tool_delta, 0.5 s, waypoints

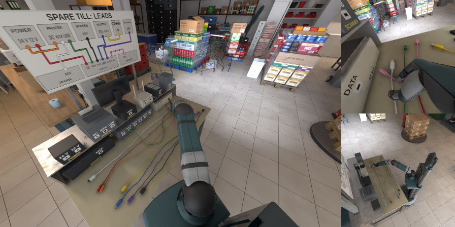R -15 743 890, -64 62 45, 74 36 56, 18, tips 15 23 124, 15 70 125, 6 44 74. Base. Head -28 42. Camera 766, 0 67 74, 100 0 0

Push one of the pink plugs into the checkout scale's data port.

R507496495500499501501t500500500i500501500m500500499 B500500500
